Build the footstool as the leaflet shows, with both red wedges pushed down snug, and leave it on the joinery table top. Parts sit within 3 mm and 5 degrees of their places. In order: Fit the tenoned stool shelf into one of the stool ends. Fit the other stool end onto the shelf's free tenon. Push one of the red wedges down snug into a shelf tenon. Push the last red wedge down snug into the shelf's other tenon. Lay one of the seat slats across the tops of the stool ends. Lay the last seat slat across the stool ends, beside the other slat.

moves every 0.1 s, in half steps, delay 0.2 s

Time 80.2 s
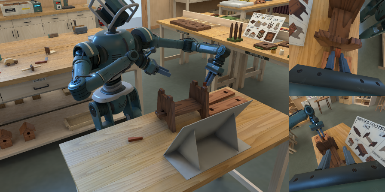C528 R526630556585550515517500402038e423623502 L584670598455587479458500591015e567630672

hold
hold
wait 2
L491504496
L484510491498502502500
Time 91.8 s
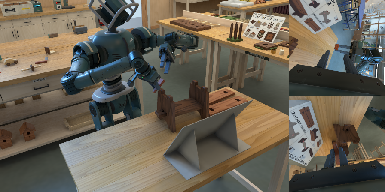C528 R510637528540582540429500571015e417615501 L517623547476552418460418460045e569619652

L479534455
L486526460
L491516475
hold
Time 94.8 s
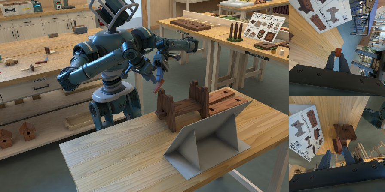C528 R504625522540582540429500571038e414611501 L511635538490569429468430436015e564615631

L497542537544460494500
R500500500 L495540538541458490500
L495540538541458488500
L495540538538458487500e461478446
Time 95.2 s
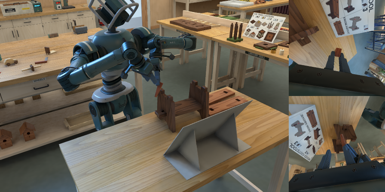C528 R504625522540582540429500571038e414611501 L510644546510588454488455412015e558609620

L495542538538458485500e458470449
L493542538535458483500e453448454
L493542538535458481500e445436456
L495544538532460478500e438444455
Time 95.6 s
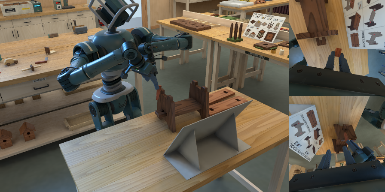C528 R504625522540582540429500571038e414611501 L510651553527594481510478403015e552605612

L495546536528462478500e436462455
L497550527521472484500e449478465
L505554515511486492500e474496481
L512554508e497512493
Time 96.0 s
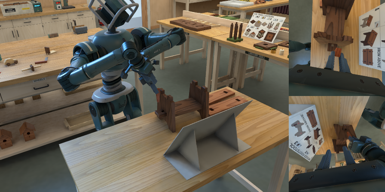C528 R504625522540582540429500571038e414611501 L509661561543589514536497407015e540595602

L513550506
L507536505
L502518502
hold
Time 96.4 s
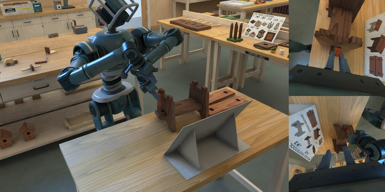C528 R504625522540582540429500571038e414611501 L510671563545587521542500409015e537596600

hold
hold
hold
L511502506
L522504510500498502500
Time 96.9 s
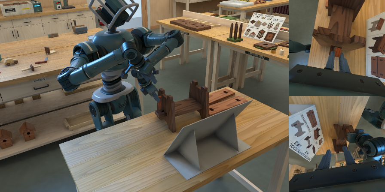C528 R504625522540582540429500571038e414611501 L511674563545587521542500409015e537597599

L522510510
R500500500 L511518506500500502500
L505520503
L502518500
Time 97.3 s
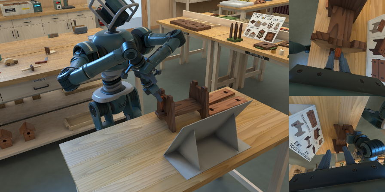C528 R504625522540582540429500571038e414611501 L514676565544587521543500410015e540598602

L500512500
hold
hold
hold
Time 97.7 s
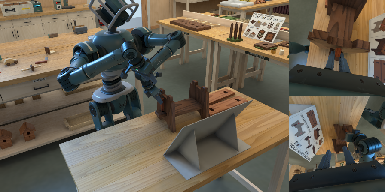C528 R504625522540582540429500571038e414611501 L515678565544588521543500410015e540600601

L502512500
L502526502
L502532502
L502530502500502498500
L500526502
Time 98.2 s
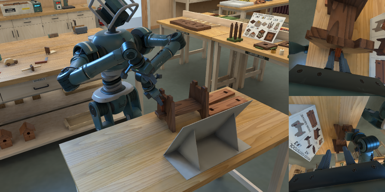C528 R504625522540582540429500571038e414611501 L515683565544587521542501409015e540602601

L500522502
L502518500
L502514500
L500508500
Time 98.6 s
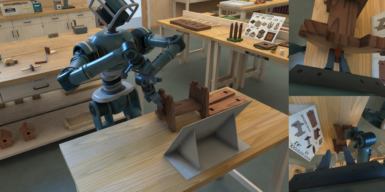C528 R504625522540582540429500571038e414611501 L515687566545587520542500409015e540605600

hold
hold
hold
L498500500500500502525
hold
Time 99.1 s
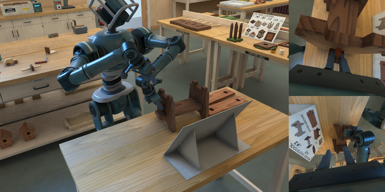C528 R504625522540582540429500571038e414611501 L515688566545587521542500409015e540606600

hold
hold
L502500500
hold
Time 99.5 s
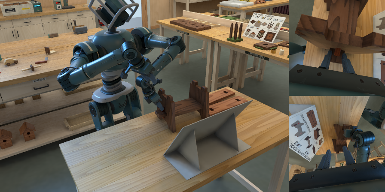C528 R504625522540582540429500571038e414611501 L515688566544587521542500409037e540606600

L497488496
L489466494e489476496
L478442490
L471426487
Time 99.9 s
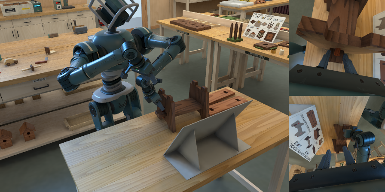C528 R504625522540582540429500571038e414611501 L515687565544587521542501409040e540606600

L471418487500500500540
L473416487500500500540
L495424497500500502540
L536436516497498505540
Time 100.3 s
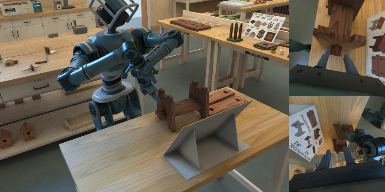C528 R504625522540582540429500571038e414611501 L509671563544587520542500409050e537598599

L573454533495498507540e564468569
L593470541496498509537e573476584
L597482540496498511500e570486590
L595488541494498511500
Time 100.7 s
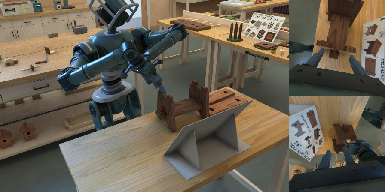C528 R504625522540582540429500571038e414611501 L520659568540590518542500409091e547589612

L598492542494498511500
L598496544494498509500
L598500544496498509500
L596502543496498511500
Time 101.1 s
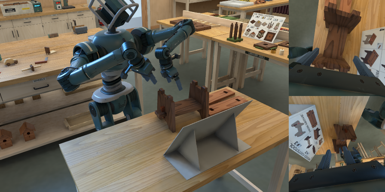C528 R504625522540582540429500571038e414611501 L538657575532593515544499410110e557589627

L598502542496498511500e527516590
L598506544494498509500e520518586
L598508542494498509500e513516579
L596510543496498509500
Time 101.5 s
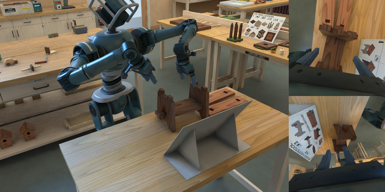C528 R504625522540582540429500571038e414611501 L561657585524597511545499411110e566594652

L598512542496498509500
L596516545496498511500
L596520545494500511500
L594522543494500509500
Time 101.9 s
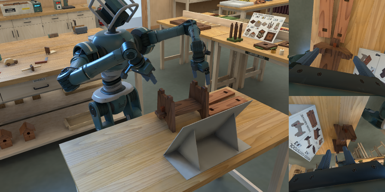C528 R504625522540582540429500571038e414611501 L578660593517598508546499411110e567597662

L593526541496498509500
L591532542496498509500e502516510
L589540540496498509500
L587546540496498509500
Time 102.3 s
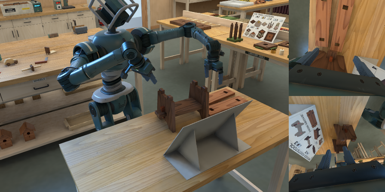C528 R504625522540582540429500571038e414611501 L600665602508600504547500412110e568604670

L578556536496498509500
L567566530497500507500
L549568521499500504500
L527560513
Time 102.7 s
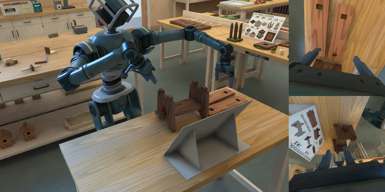C528 R504625522540582540429500571038e414611501 L615675609501600501548500412110e568608668

L511540504
L502518502
hold
L500500500
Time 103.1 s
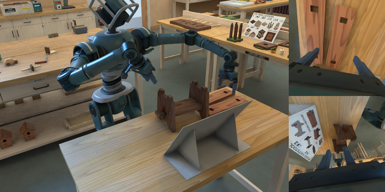C528 R504625522540582540429500571038e414611501 L620686611500600500548500412110e569614664

hold
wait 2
L500522498
L502544498
L502560498e499522484
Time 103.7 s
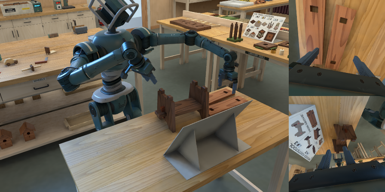C528 R504625522540582540429500571038e414611501 L620686611500600500548500412110e569615664

L502562498e499524482
L500564498e498526480
L500566500
L500564500
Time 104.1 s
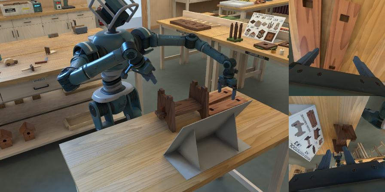C528 R504625522540582540429500571038e414611501 L621698611500600500548500412110e569619661

L500564500
L500558500
L500548500
L500528500
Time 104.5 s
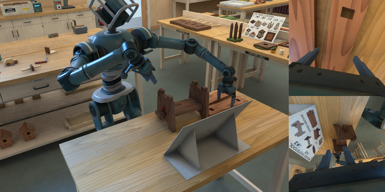C528 R504625522540582540429500571038e414611501 L621712611500600500548500412110e568626656

hold
hold
L500498502500502500460
L500500502500502500460
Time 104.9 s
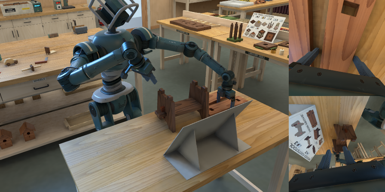C528 R504625522540582540429500571038e414611501 L621717610500600500548500412110e567631654

L500500500500500500460
L500500500500500500460
L500500500500500500460
L500500500500500500490
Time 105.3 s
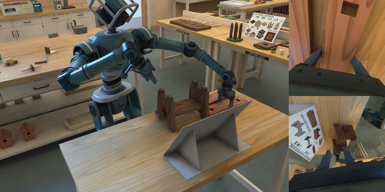C528 R504625522540582540429500571038e414611501 L621717610500600500548500412088e567631654

L500500500500500500490
L500500500500500500490
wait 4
L518484509
L536466518
L549448523
L549438523
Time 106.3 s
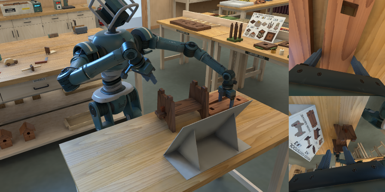C528 R504625522540582540429500571038e414611501 L623715612500600500548500412088e567631654

L545428520
L531422514
L518418507
L507412503
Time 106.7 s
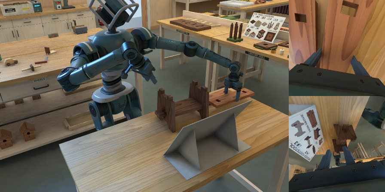C528 R504625522540582540429500571038e414611501 L632702616500600499547500412088e567629649

L497404496e510440529
Re496494501 L486396490e509434535
L472394483e502438540
L459396475e501444538
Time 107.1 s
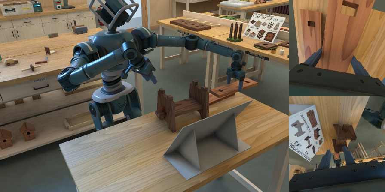C528 R504625522540582540429500571038e414611501 L633681616500600500547500412088e569615655

L447406467e496446533
L438414461
L426424455498502502500
L420432452
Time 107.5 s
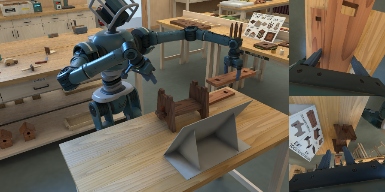C528 R504625522540582540429500571038e413611501 L623661610501600500547500412088e568604663

L415442449
L412450446500502500500
L408460444e495474493
L406466443e495474485
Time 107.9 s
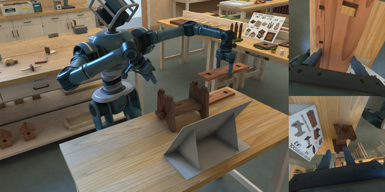C528 R504625522540582540429500571038e413611501 L608650602500600500547500412088e567600665

L404472443498502502500e496478478
L403478441498504502500e497482472
L403486441e496482466
L401492441e494484460
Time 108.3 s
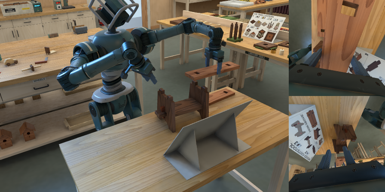C528 R504625522540582540429500571038e413611501 L586644589500600500545500411088e566594662

L401500441500502502500e493486454
L401506441e492488449
L408520446500504500500e493494451
L418534453e493502451
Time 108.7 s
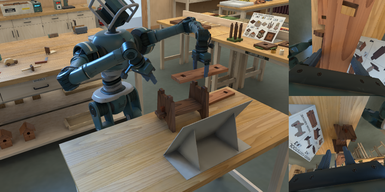C528 R504625522540582540429500571038e413611501 L568643579500600501544501410088e565592655

L445548468e497512464
L473556485e503520481
L493556497e507526495
L500548500e506520497
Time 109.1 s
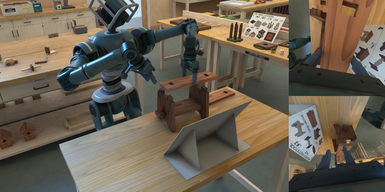C528 R504625522540582540429500571038e413611501 L553652570500600501543501410088e564592645

L502526502
L500508500
hold
hold
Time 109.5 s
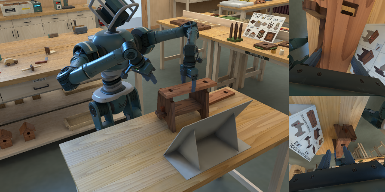C528 R504625522540582540429500571038e413610501 L553660570500600501543501410088e565596644

hold
L496504499500502500500
L491512498500502502500
L493514497
L498512498
L500512500
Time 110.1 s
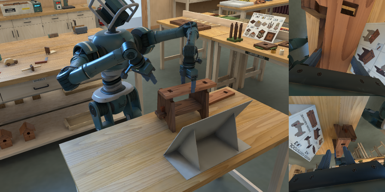C528 R504625522540582540429500571038e413610501 L552661570500600501542501409088e565597643

L498512502
L498510500
L500510500
L500506500
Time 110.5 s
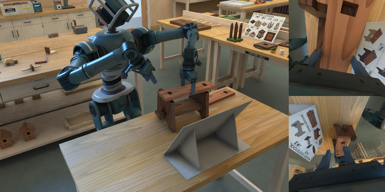C528 R504625522540582540429500571038e413610501 L552664570499600501542501409088e565598643

hold
hold
L500504500
L500510500
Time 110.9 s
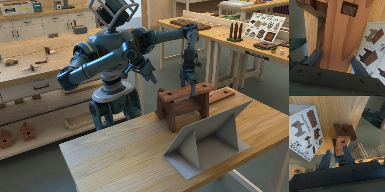C528 R504625522540582540429500571038e413610501 L552666570499600501542501409088e566599643

L500514500
L498512500
L498506500
hold
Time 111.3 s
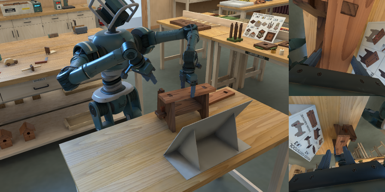C528 R504625522540582540429500571038e413610501 L552668570499600501542501409088e566600642

hold
L498502500500500502518
hold
hold
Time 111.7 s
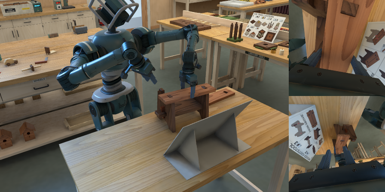C528 R504625522540582540429500571038e413610501 L552669570500600501542501409092e566600642

hold
L502496500
L500474500
L500448500
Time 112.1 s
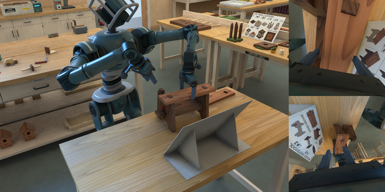C528 R504625522540582540429500571038e413610501 L552669570499600501542501409106e566600642

L500422500e491460508
L505414505500500500504
L524432528500498500500
L547460556500496500500
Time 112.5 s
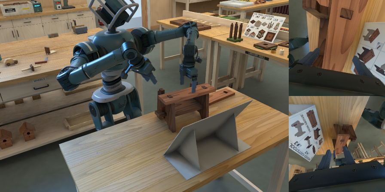C528 R504625522540582540429500571038e413611501 L552657570499600501542501409106e565596643

L564492577500496500500
L569512587500494500500
L570526588502494500500e506520586
L571532586502494498500e501520581
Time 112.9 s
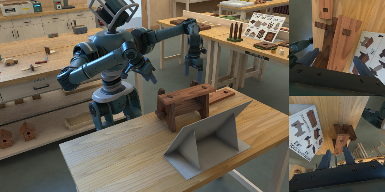C528 R504625522540582540429500571038e413611501 L562650582499600500544501410110e566594655

L569534585e497524578
L569536587500496500500e494528574
L569536585500494500500
L569540585500494500500
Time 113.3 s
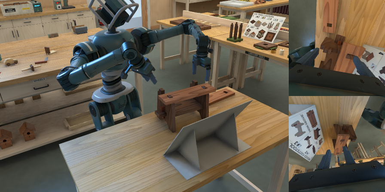C528 R504625522540582540429500571038e413611501 L578658602500600500548500412110e566600676

L567542585502494500500
L567544585
L567546583500496498500
L566550581500496498500
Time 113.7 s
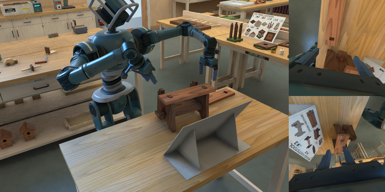C528 R504625522540582540429500571038e413610501 L592666619499600500551501414110e563606688

L561552576500494498500
L556554571
L541552553502496500500e494504509
L527544534e500502500
